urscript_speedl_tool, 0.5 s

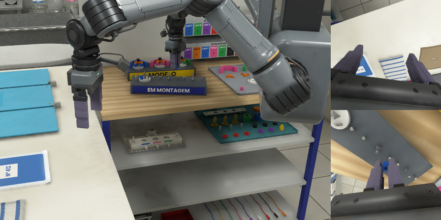R 58 645 1884, 1 100 0, 65 0 76, 15. L -180 464 973, 0 100 0, -17 0 -99, 94. Base. Camera 770, 1 42 91, 100 -2 0

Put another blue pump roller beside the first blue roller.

speedl(in_tool([0.163, -0.144, -0.001, 0.01, 0.01, -0.28]), a=5) # right
rq_move(225) # right
speedl(in_tool([0.000, 0.000, 0.000, 0.00, 0.00, 0.00]), a=5) # left
rq_move(0) # left
set_base([0.000, 0.000, 0.000])
